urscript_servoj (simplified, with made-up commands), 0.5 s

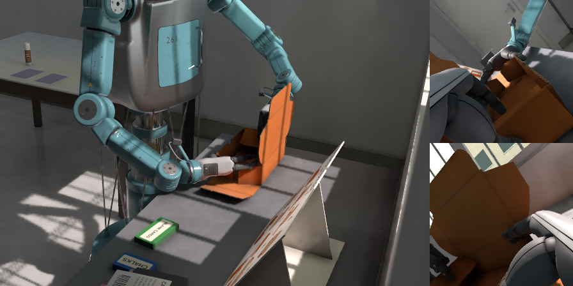R joints 13 24 -22 68 135 -53 -41, 440 -113 63, -11 98 -14, 97 14 18, 96, tips 15 -17 120, 21 108 123, 4 111 123. L joints 40 40 -61 94 97 -38 -60, 426 65 56, 7 -36 -93, -19 91 -36, 25, tips 15 -18 125, 15 -72 125, 7 -43 71. Torso joints 342. Base. Camera 1202 -1305 763, -52 74 -42, 80 59 5
right: servoj([0.2244, 0.4166, -0.3898, 1.1798, 2.3493, -0.9301, -0.7196])
right: rq_move(0)
right: set_thumb([0.015, -0.017, 0.120])
right: set_index([0.021, 0.108, 0.123])
right: set_middle([0.004, 0.111, 0.123])
left: servoj([0.6901, 0.6962, -1.0722, 1.6366, 1.6981, -0.6550, -1.0457])
left: rq_move(188)
left: set_thumb([0.015, -0.018, 0.125])
left: set_index([0.015, -0.072, 0.125])
left: set_middle([0.007, -0.043, 0.071])
set_torso([0.342])
set_base([0.000, 0.000, 0.0000])

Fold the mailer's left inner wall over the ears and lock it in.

right: servoj([0.2288, 0.4146, -0.3948, 1.1663, 2.3486, -0.9316, -0.7115])
right: set_index([0.021, 0.112, 0.120])
right: set_middle([0.001, 0.110, 0.123])
left: servoj([0.4325, 0.6020, -0.7559, 1.4455, 2.2026, -0.8243, -1.7101])
left: rq_move(187)
left: set_thumb([0.015, -0.018, 0.124])
left: set_index([0.015, -0.074, 0.125])
